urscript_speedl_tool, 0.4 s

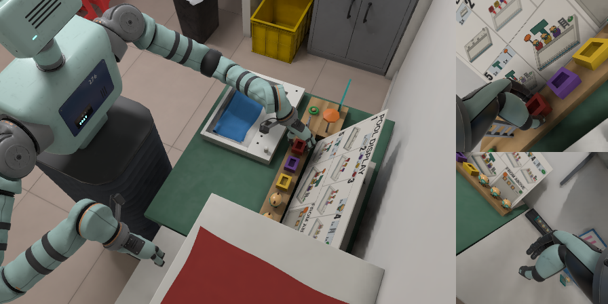R -248 905 243, 0 100 0, 90 0 -44, 24, tips 12 21 104, 18 58 105, 4 58 105. L 160 1018 613, 0 100 0, -91 0 42, 32, tips 13 -19 104, 17 -63 105, 3 -63 105. Base. Camera 1056, -6 86 51, 100 6 0

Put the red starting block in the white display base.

speedl(in_tool([0.000, 0.000, 0.000, 0.00, 0.00, 0.00]), a=5) # right
rq_move(176) # right
set_thumb([0.000, 0.000, 0.000]) # right
set_index([0.000, 0.000, 0.000]) # right
set_middle([0.000, 0.000, 0.000]) # right
speedl(in_tool([-0.025, 0.046, -0.073, 0.00, 0.00, 0.00]), a=5) # left
rq_move(203) # left
set_thumb([0.000, 0.000, 0.000]) # left
set_index([0.000, 0.003, -0.002]) # left
set_middle([0.002, 0.003, -0.001]) # left
set_base([0.000, 0.000, 0.000])
